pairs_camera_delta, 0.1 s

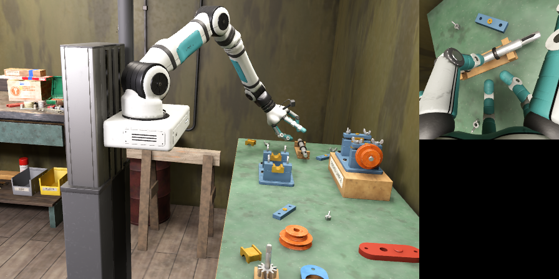R 362 -26 1706, 67 72 18, -74 66 13, 36, tips 0 -26 146, 113 -37 129, 16 21 147, -16 21 146, -113 -36 129. Base. Camera 528, 4 -96 -28

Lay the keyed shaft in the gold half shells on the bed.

position x=+7 y=+13 z=+26 rotation rx=+2.8 ry=+6.4 rz=+1.1 grip=+1 thumb thumb_x=+0 thumb_y=+0 thumb_z=+0 index index_x=-1 index_y=+0 index_z=+0 middle middle_x=+0 middle_y=+0 middle_z=+0 ring ring_x=+0 ring_y=+0 ring_z=+0 little little_x=+0 little_y=+0 little_z=+0 | base forward=+0 left=+0 turn_left=+0.0
